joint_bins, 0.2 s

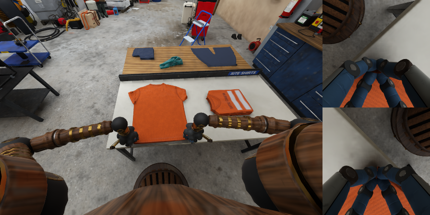R joints 73 71 -129 138 48 -80 -15, 369 -248 42, 0 0 -100, 0 100 0, 2, tips 0 -10 179, 10 2 179, 1 12 180, -10 2 180. L joints 67 64 -125 136 47 -87 -11, 379 192 43, 0 0 -100, 0 100 0, 2, tips 0 10 180, 9 0 180, -2 -12 178, -12 -4 181. Torso joints 432. Base. Head -5 55. Camera 107 -7 846, 57 -5 -82, -9 -100 0

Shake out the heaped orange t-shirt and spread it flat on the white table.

127 131 135 134 135 123 130 0 128 128 128 128 128 128 128 128 128 128 128 128 126 130 135 134 135 122 131 0 128 128 128 128 128 128 128 128 128 128 128 128 128 128 128 128 128 128
